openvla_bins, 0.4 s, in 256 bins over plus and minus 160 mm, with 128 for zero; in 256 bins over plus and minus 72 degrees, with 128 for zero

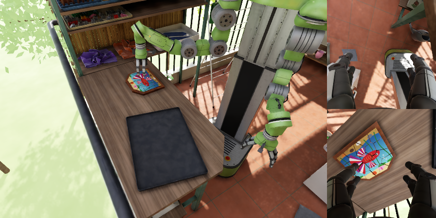R -137 -264 1237, -1 70 72, -4 71 -70, 107, tips 18 -61 147, 18 63 147, -18 62 147, -18 -62 147. L 469 222 942, 1 70 72, -73 -48 48, 126, tips 18 74 147, 18 -74 147, -18 -74 147, -18 74 147. Base. Camera 872, -1 -70 -72

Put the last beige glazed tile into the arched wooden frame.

172 145 110 128 168 169 255 128 123 128 128 132 128 128 132 128 128 124 128 128 128 128 128 128 128 255 128 128 128 128 128 128 128 128 128 128 128 128 128 128 128
